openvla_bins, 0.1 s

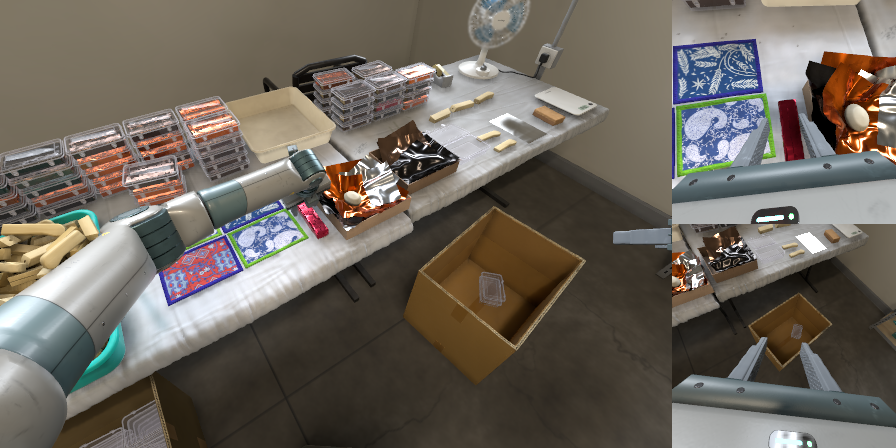R 562 29 581, 7 7 100, 99 9 -8, 62. L -95 -52 945, -11 26 96, 85 -47 23, 55. Base. Head 3 48. Camera 739, 0 -66 -75

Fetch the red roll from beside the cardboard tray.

128 128 128 128 128 128 124 129 130 132 128 128 128 110 128 128 128 128 128
